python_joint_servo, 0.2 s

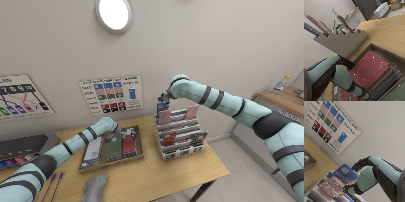R joints 83 37 -60 90 78 -86 78, 571 -14 336, 11 4 -99, 94 31 12, 49, tips 12 10 105, 20 68 105, 6 75 104. L joints 37 45 -39 78 105 -69 -33, 500 212 67, 0 -2 -100, -35 94 -2, 76, tips 13 5 105, 18 -83 106, 3 -84 105. Torso joints 327. Base. Head 6 32. Camera 105 9 675, 82 9 -57, 11 -99 -1
right.servo_j([1.450, 0.640, -1.049, 1.578, 1.358, -1.509, 1.368])
right.gripper.move(0.049)
right.move_thumb(0.012, 0.010, 0.105)
right.move_index(0.020, 0.068, 0.105)
right.move_middle(0.006, 0.075, 0.104)
left.servo_j([0.653, 0.787, -0.676, 1.364, 1.829, -1.200, -0.575])
left.gripper.move(0.076)
left.move_thumb(0.013, 0.005, 0.105)
left.move_index(0.018, -0.083, 0.106)
left.move_middle(0.003, -0.084, 0.105)
torso.move(0.327)
base.move(0.000, 0.000, 0.000)
head.move(0.106, 0.557)

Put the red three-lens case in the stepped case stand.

right.servo_j([1.526, 0.599, -1.045, 1.498, 1.485, -1.596, 1.425])
right.gripper.move(0.055)
right.move_thumb(0.012, 0.009, 0.105)
right.move_middle(0.006, 0.087, 0.103)
left.servo_j([0.657, 0.811, -0.673, 1.406, 1.834, -1.210, -0.550])
left.gripper.move(0.061)
left.move_thumb(0.013, -0.006, 0.107)
left.move_index(0.018, -0.076, 0.107)
left.move_middle(0.003, -0.082, 0.106)
head.move(0.106, 0.559)
